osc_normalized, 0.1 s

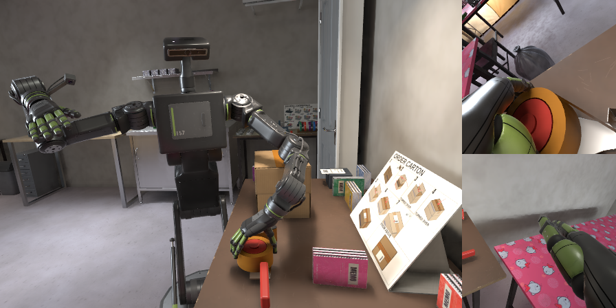R 502 -291 420, 9 46 -88, 93 29 25, 30, tips 55 104 74, 27 144 97, 4 153 102, -17 145 97, -40 123 85. L 512 152 53, 0 0 -100, 24 97 0, 96, tips 16 9 123, 22 -110 121, 4 -106 125, -13 -103 122, -28 -100 104. Base. Camera 1231 4 528, -96 13 -23, 15 99 -7

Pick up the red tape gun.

[0.000, 0.000, 0.000, 0.000, 0.000, 0.000, 0.39, 0.000, 0.000, 0.000, 0.000, 0.000, 0.000, 0.000, 0.000, 0.000, 0.000, 0.000, 0.000, 0.000, 0.000, 0.000, 0.000, 0.001, 0.109, 0.000, 0.000, 0.000, -0.82, 0.000, 0.000, 0.000, 0.000, 0.007, 0.000, 0.000, 0.000, 0.000, 0.000, 0.000, 0.000, 0.000, 0.000, 0.000, 0.000, 0.000, 0.000]
